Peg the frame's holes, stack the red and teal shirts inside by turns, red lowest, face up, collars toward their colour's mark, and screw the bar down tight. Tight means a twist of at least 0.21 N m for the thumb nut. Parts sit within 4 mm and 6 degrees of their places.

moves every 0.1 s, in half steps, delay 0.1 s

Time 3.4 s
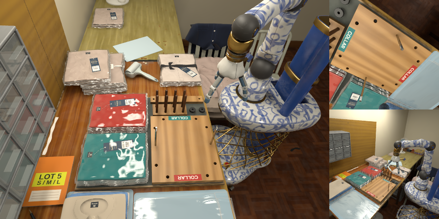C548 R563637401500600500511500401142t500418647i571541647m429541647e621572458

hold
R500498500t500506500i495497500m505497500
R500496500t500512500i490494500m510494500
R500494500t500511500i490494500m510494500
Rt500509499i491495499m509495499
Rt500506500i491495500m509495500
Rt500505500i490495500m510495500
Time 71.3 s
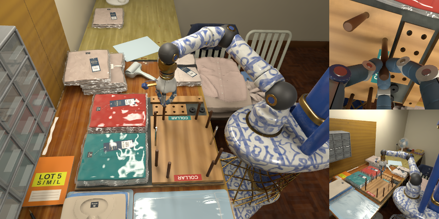C548 R511675419500600500520500598006t500489646i510506646m491505647e574620470

R500518500
R500512500
hold
hold
R500500500t500509495i488493493m512493493
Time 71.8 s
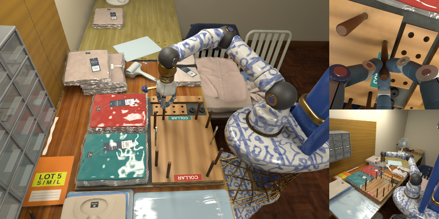C548 R511679419500600500520500598006t500489646i510506646m491505646e574622470

Rt500503499i496498498m504498498
Rt500499500i501500500m499500500
Rt500499500i501501500m499501500
Rt500498500i501501500m499501500
Rt500498500i502501500m498501500
Rt500494500i505503500m495503500
Rt500495500
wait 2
R500494500
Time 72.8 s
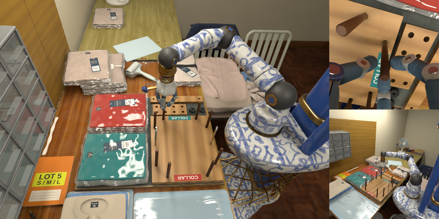C548 R511679419500600500520500598020t500482647i515509647m485509647e574622470

R500474500
R500452500e502482494
R502440501e501478492
R500442500
R500464500
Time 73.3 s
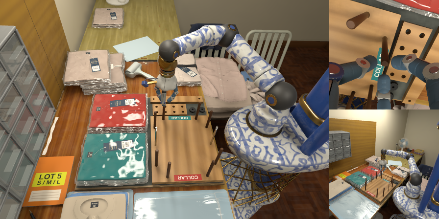C548 R511670419499600500520501598022t500481647i516510647m484509647e575618469

hold
hold
hold
R485500459500476500500t500504500i497498500m504498500
R471500418500450500500t500505500i496497500m505497500
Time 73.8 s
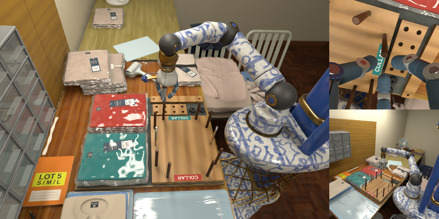C548 R511665419500600500520500598022t500481647i516510647m484509647e575616468

R464500401502442501500t500505500i496497500m505497500e433510441
R466500402500442500500t500505500i495497500m506497500e434514435
R468500402500442500500t500505500i495497500m506497500e438508428
R467504404499444502500t500505500i495497500m506497499e446510429
R474522421499454502500t500505500i495497500m506497499
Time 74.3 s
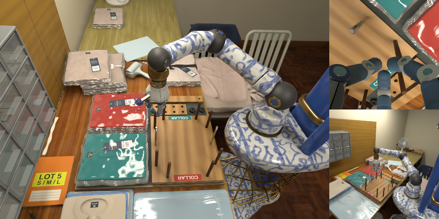C548 R502665395500600500469500595007t500489647i511506647m491505647e557618451

R482546443499466502500t500505500i495497500
R490566469499480502500t500504498i495497497m505497497
R499574489t500505497i493497496m507496496
R508556501t500505497i493497496
R514532503i494497497
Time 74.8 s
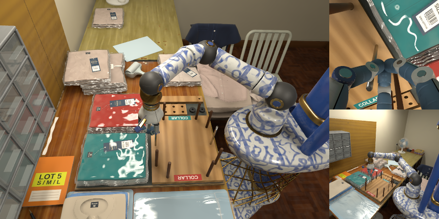C548 R497677381500600501445499583000t500492647i507504647m494504647e550625443

R512514502t500505498e502514511
R510504501
R508500501m506496497
R508500501t500514493i481489488m518489488
R510500501t500524483i469482473m530481473
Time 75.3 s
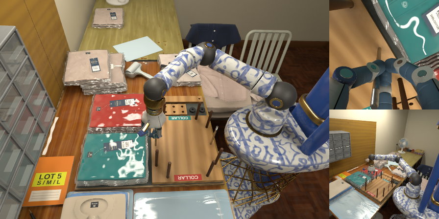C548 R500683382499600500445499583000t500494646i508504647m496504647e550627445

R512498502t500531476i461478460m537477460
R512498502m536477460
R512498502
R512498502
hold
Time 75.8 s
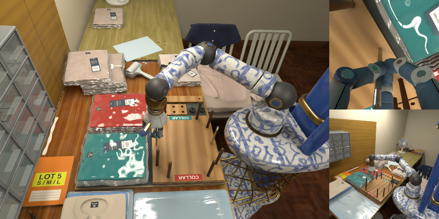C548 R501684382499600500445499583000t500496646i507503647m498505646e551627446

hold
hold
hold
hold
R489494501t500528478i462480462m534476462
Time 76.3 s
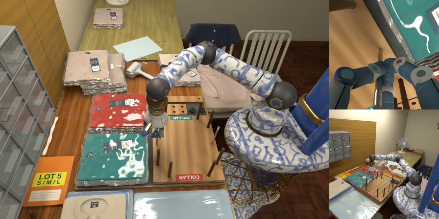C548 R502684382499600500445500583000t500496646i507503647m498506646e551627447

R470486500t500508495i479489485m517486486
R448470499t500463508i521514506m475511507
R432460494498504499500t500428503i557535503m437532503
R432462481495522502500t500431500i557536502m439534502
R442472472491544508500t500456493i546527494m452527494e484496461
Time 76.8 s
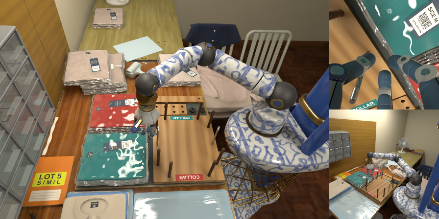C548 R491678382500600499446501584046t500462654i525514653m477514653e548625439

R459484465487560513500t500483495e492498480
R474498464487568514500e499500497
R485504463488570517500t500498499i504502498e499500502
R490508461490570518500
R494516462490568522500
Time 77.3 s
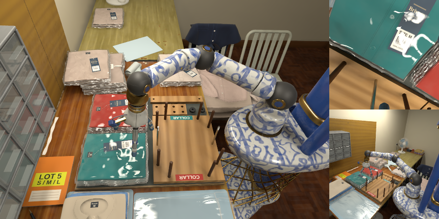C548 R481675372487599492497507600142t500418647i570540647m430541647e546624434

R499526466491562526500
R510540478493544533500
R517546489495526534500e509508529
R514532496497512522500e506512521
Re502504507
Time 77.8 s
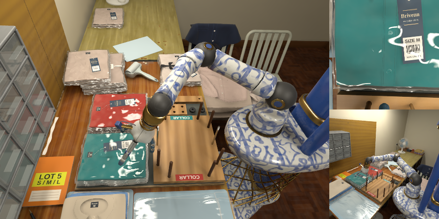C548 R481683365459591498539520590142t500418647i571541647m429541647e547623437

hold
hold
hold
R498520495
R496538492498498499500
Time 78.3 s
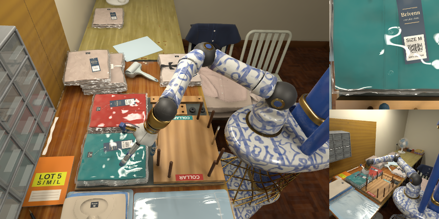C548 R481685365456590498540522589142t500418647i571541647m429541647e547623438

R494538494
R494532498500500500500
R494526498
R496522499
R497518501
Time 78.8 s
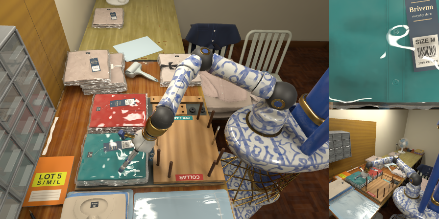C548 R479694364456590497539522589142t500418647i571541647m429541647e546628436

R496514501
R496508499
hold
hold
R499500502
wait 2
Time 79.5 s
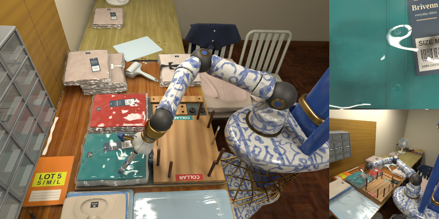C548 R479697364456590497539522589142t500418647i571541647m429541647e545629436

R494498506500512506500
R488498511499522510500e498502495
R476498509500516506500m501499500e495508490
R465498505501506503500m502499500
R457500502m505497502
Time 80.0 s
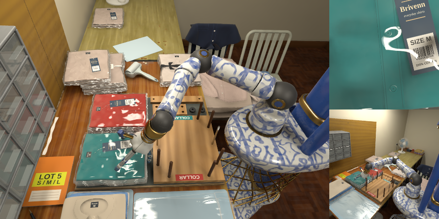C548 R477697365452588501547525585142t500418647i571541647m426543646e545630435

R458500500m506497502
R459500503m507496503
R460500501499500502500m507496503
R460498501m507496503
R461498502
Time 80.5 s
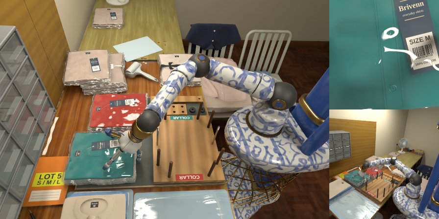C548 R465697366452588502548524584142t500417646i571541647m427542645e543632430

R465500503
R476498502m506497503
R496484501
R513466500e505484510
R517440506e507474515
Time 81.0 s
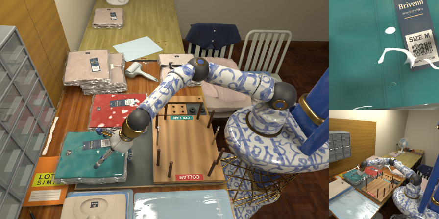C548 R457696367452588502548524584142t500418647i571541647m429541647e541632426

R515428518m499500500e512466521
R517452555501498498500m496502498e524474553
R523482593501494498500e535488584
R525498612499494497500e543496595
R526502617499494496500e549498591
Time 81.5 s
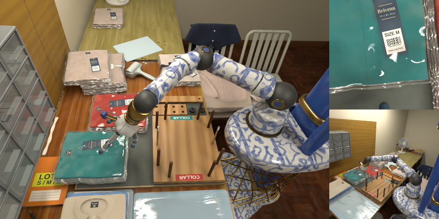C548 R462683375452588502547524585142t500418647i571541647m431540648e547626438

R526504617499494496500e555502587
R526504615501496496500e557504579
R526504615501496496500e559508573
R526502615499494496500e561508568
R526502615499494496500e565508563
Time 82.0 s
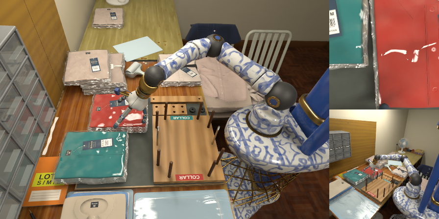C548 R471684409454589499542523588142t500418647i571541647m430541647e563626461

R524504608501496496500e560510552
R514502564501498498500
R504500520
R500500500
hold
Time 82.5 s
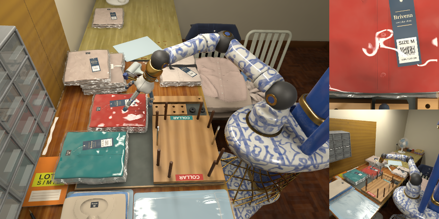C548 R476684431456590497539523589142t500418647i571541647m430541647e575628472

R500504500
R498524499
R498546499
R498554499
R498546499
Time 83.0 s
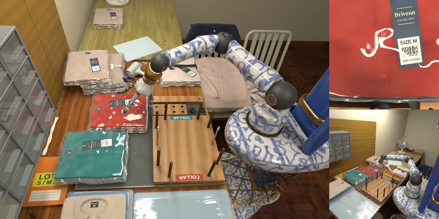C548 R476690430456590497540522589142t500418647i571541647m430541647e574631472

R496530501501500504500
R489516501500502506500
R481506500500502506500
R471500498500502506500e486512491
R467498497e481514487
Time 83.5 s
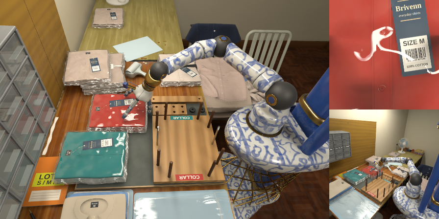C548 R473697431453588497540523589142t500418647i571541647m427542646e573634472

R463500498m505497503
R461500497
R463500498m507496504
R467500497m509495504
R477498499m510494505
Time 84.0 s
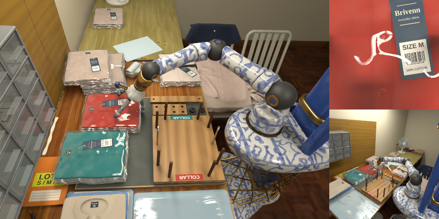C548 R464697430453588498540524589142t500417646i571541647m424544644e566636467

R496488501m510494505
R513472500
R516448501m506496503
R514436503499500496500m503498501e509472503
R521452501501498479500m497502498
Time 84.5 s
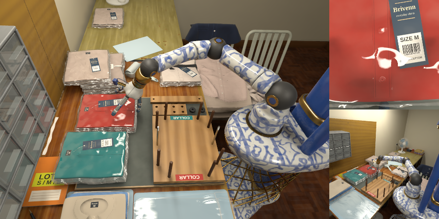C548 R463691430452587498540524589142t500417646i571541647m434538649e567633467

R532478500502498463500m495503497
R538494500505496455500
R538502500505496455500
R523502500502498469500
R509502499
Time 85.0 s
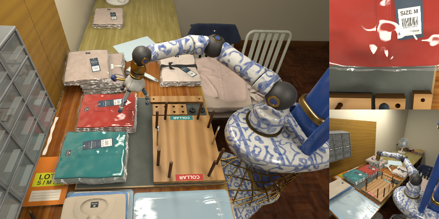C548 R472685431480598499543510590142t500418647i571541647m430540647e561627459

hold
hold
Rt500492496i506504497m504498500
Rt500479487i518510488m512493503
Rt500473482i519511487m522488506
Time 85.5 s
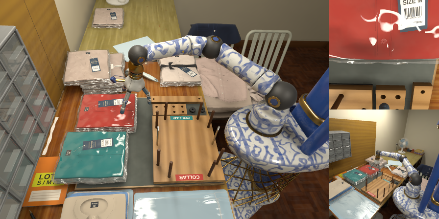C548 R473685430486599499543507590142t500416646i572541646m430540647e559627457

Rt500479484i518510486m522488504
Rt500490491i513508488m522488502
Rm521487500
Rm521487498
Rm520488496
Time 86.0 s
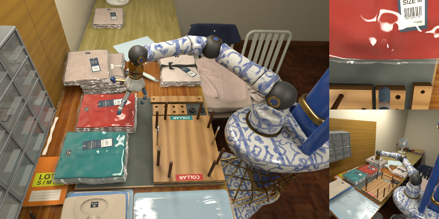C548 R473685430486599499543507590142t500389627i597556628m464521651e559627457

Rm518489496
Rm513492497
hold
Rm504498499
R503504499501500498500
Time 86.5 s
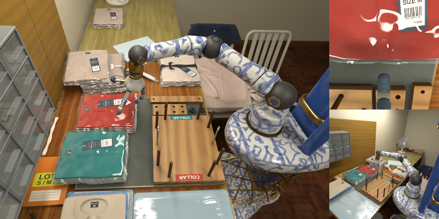C548 R473685430486599499543507590142t500389626i597556627m485508647e559627457

R506526500501500490500
R513552500503500480500
R513562498502500475500
R513558500501502477500
R508546501501502485500
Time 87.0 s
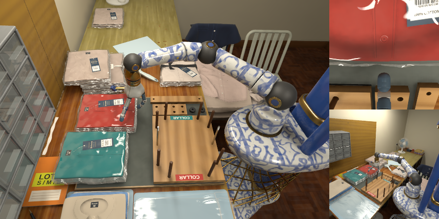C548 R476694430498600500544501590142t500389626i597556627m486508647e555631453

R504530499
R503514499
R502508501
R512506502i499499501
R523504501i498499502e516506522
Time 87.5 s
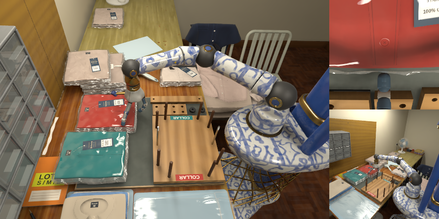C548 R477701430504600501545498589142t500388626i598557626m486508647e553634451

R528504503
R531504502t500501502i496499503
R531502502t500502502i495500504
R529502502
R518504502
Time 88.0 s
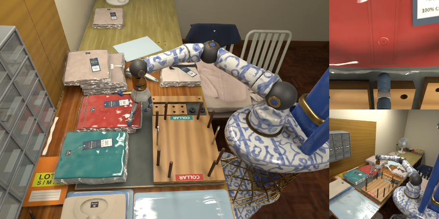C548 R485701431503600501544498590142t500388626i598556626m486508647e558634458

hold
R502504501
hold
R502502501501500498500
R499498502500500506500
R497496501499500516500
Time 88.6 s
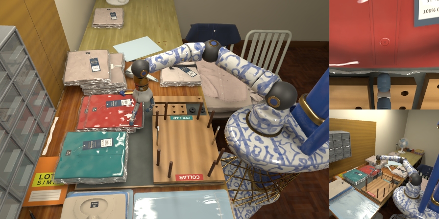C548 R486701431503600501544498590142t500388626i598557626m486508647e560633460

R496500501497498527500t500501500i501498500
R491506501497498535500
R491508501496500541500t500499499i502500498e556516551
R491506501495500545500i501501499
R485504499495500545500
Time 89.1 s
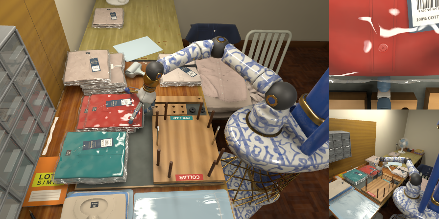C548 R484702431472596499542513590142t500389626i597555627m486508647e570634470

R482502498496500543500
R476500496496498537500
R476496496497498528500e519528513
R484484499496500524500e521524513
R494468500497500522500e526508515
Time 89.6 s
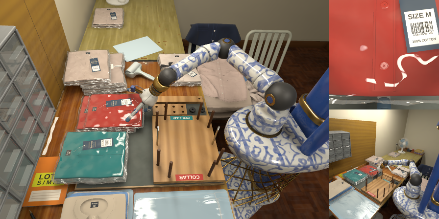C548 R477702430442582496534529590142t500389626i598556627m486508647e580640477

R499452502498500525500m501500500e532500517
R500444500498500529500e536512519
R498440499497500535500m502500499e538526519
R496446501495500539500m502499499
R497466501497500527500
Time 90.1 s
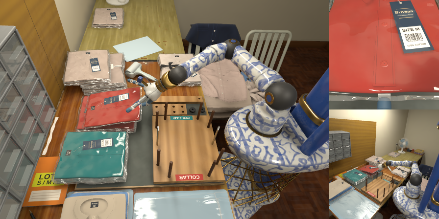C548 R476688430425565494526538589142t500389626i598556627m486508647e589643481

R500488500m502498499
Rm501498499
hold
R500500500t500501501i499500500m500499499
Rt500511510i489494510
Rt500525518i482490515m499501500
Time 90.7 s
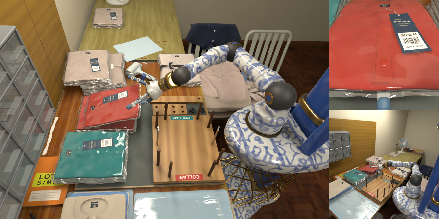C548 R476684430418556494521541589142t500389626i597556627m487507646e592647483

Rt500521514i481489514m500502501
Rt500527513i480489512m500502501
Rt500531511i479488510m501502502
Rt500529508i479488508m502500501
Rt500520503i479487506m504498499
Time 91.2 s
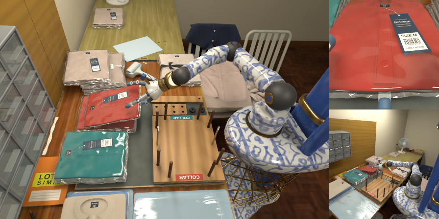C548 R476684430418556494521541589094t500431651i568539647m485510648e592647483

Rt500513500i480488504m505495497
Rt500512498i484491501m505494495
Rt500513497i488493499m503494495
Rt500513496i491495498m500497496
Rt500511496i492496497m497501499
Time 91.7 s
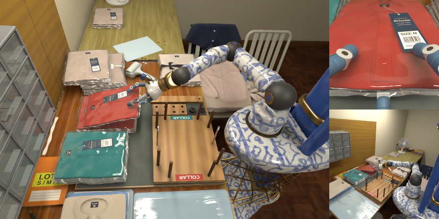C548 R476684430418556494521541589053t500456650i542524651m490504644e592647483

Ri492496497m494505503
R498496499500500506500t500503499i493496497m493508506
R496486499499500516500i495497498m498507505
R496482499497500520500m502505503
R497488501m507500501
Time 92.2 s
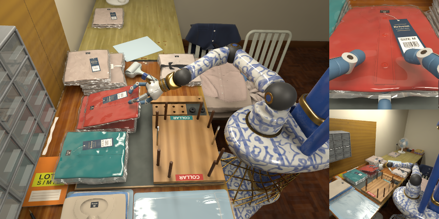C548 R475682430414550493518543588047t500464647i532519647m482512649e593650483

Rm510494498
R500498500m511489494
Rm505488494
Rm498491496
Rm492496498
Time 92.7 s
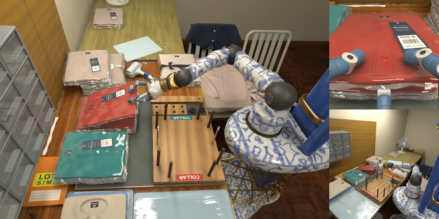C548 R475681430412547493517544588038t500464647i531518647m491503645e595652483

R500500500t500504500i496498500m512494491
Ri497498500m519494489
Rm517495490
Rt500504499i495498499
Rt500506499i492498498
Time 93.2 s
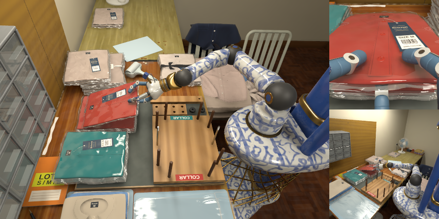C548 R475681430412547493517544588034t500466647i531516647m493500642e595652483

Rt500507499i489498498
Rt500508498i487499497
Rt500508498i487500497m513494491
Ri489501497
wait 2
R500454500502500488500
R501406503502500475500
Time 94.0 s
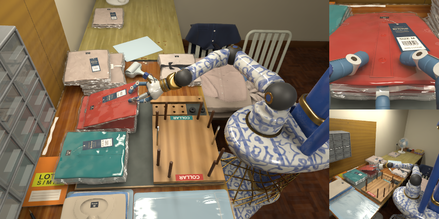C548 R475681430412547493516544588030t500469647i527516647m492502643e595652483

R503388499503500472500e479366482
R501388498503500472500e479392474
R501390498502500469500e476398464
R503388499502500469500e474412459
R508386494503498473500e473428457
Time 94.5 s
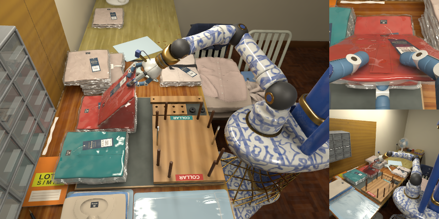C548 R475654431427568495527536589029t500469647i526516646m493501641e589620478

R513386492502496475500e475434455
R521386488501492477500e477442456
R529386484502486482500
R539390479503480484500
R550398473503472484500
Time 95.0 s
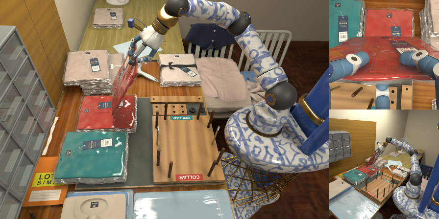C548 R480623428444582492528528592029t500470647i526516646m494501641e583602466

R564424461504456489500
R579454449504440493500
R585478444501432496500
R585494443501428498500e509514518
R583502442501426498500e514504513
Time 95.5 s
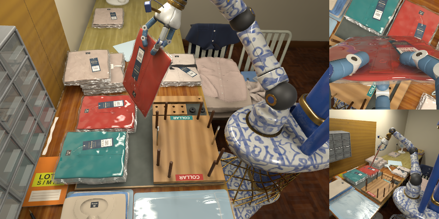C548 R499604415459587473487523596029t500470647i526516646m494501641e583597463

R586504441501426498500e506502506
R584504440501428498500e491510501
R582504439501428498500e489504496
R583502438499428496500e480504491
R579504443501432496500e468510487
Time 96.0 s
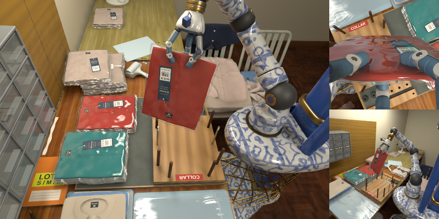C548 R523604397485588455428522566029t500470647i526516646m494501641e584598464

R547504468501458498500
R514504490
R500502500499498497500
hold
R499508497
